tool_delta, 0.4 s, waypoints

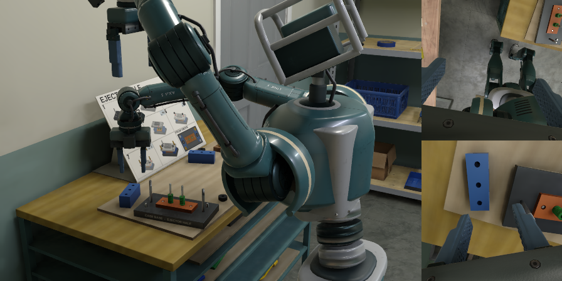R -230 586 1398, 0 100 0, 100 0 3, 51. L -157 217 1071, 0 100 0, 51 0 86, 110. Base. Camera 713, 0 34 94, 100 0 0

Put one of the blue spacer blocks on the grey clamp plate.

R510481533501500525500 L500500500 B500500500
